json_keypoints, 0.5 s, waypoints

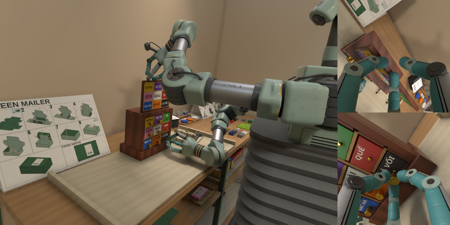R 575 -104 74, 99 -15 1, 0 0 -100, 11, tips 0 -13 146, 13 7 146, -11 7 146. L 652 -1 386, 64 -10 -76, 75 -11 65, 21, tips 0 19 147, 16 -9 146, -16 -9 146. Base. Camera 161 772 456, 43 -87 -24, -88 -47 9
{"right": {"points": [456.6, -85.8, 73.6, 575.2, -103.6, 89.9, 575.3, -103.8, 58.5], "thumb": [0.0, -13.2, 146.1], "index": [12.7, 7.0, 145.8], "middle": [-11.4, 6.8, 146.3]}, "left": {"points": [574.8, 10.1, 477.0, 667.3, -3.7, 399.1, 636.6, 0.9, 372.5], "thumb": [0.0, 18.9, 146.9], "index": [15.8, -8.9, 146.3], "middle": [-16.2, -8.7, 146.4]}, "base": [0.0, 0.0, 0.000]}

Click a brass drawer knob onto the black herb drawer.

{"right": {"points": [456.7, -87.2, 71.7, 575.4, -105.1, 82.0, 575.4, -105.2, 62.0], "thumb": [0.0, -5.7, 142.8], "index": [1.6, 1.0, 139.8], "middle": [-0.2, 1.0, 140.3]}, "left": {"points": [576.1, 10.3, 471.7, 673.1, -4.1, 397.4, 632.0, 2.1, 362.4], "thumb": [0.0, 18.7, 146.9], "index": [21.7, -18.0, 149.3], "middle": [-19.2, -19.8, 149.4]}, "base": [-0.1, 0.1, 0.000]}
